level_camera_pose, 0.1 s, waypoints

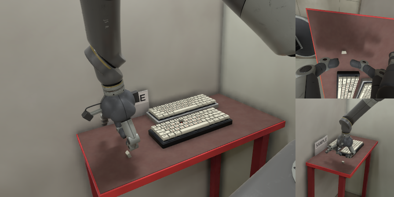R -94 383 602, 7 99 13, -46 -8 88, 29, tips 0 -27 158, 30 125 156, 0 25 160, -30 118 163. Camera 443, -3 38 92, 100 8 0
R476596400507599513454492588029t500500500i500500500m500500500r500500500

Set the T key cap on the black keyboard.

R476597400520595523450489586028t500501500r500506496
